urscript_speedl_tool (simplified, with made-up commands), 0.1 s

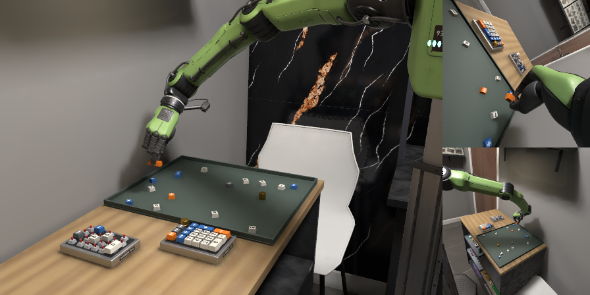R -171 394 1120, -32 95 2, -19 -5 -98, 3, tips 15 34 124, 16 60 125, 7 44 67, -10 41 60. Base. Camera 500, 0 31 95, 100 -1 0

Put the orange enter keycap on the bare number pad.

speedl(in_tool([-0.141, 0.177, -0.027, 0.06, -0.18, 0.06]), a=5)
rq_move(254)
set_thumb([0.000, 0.000, 0.000])
set_index([0.000, 0.000, 0.000])
set_middle([0.000, 0.000, 0.000])
set_ring([0.000, 0.000, 0.000])
set_base([0.000, 0.000, 0.00])
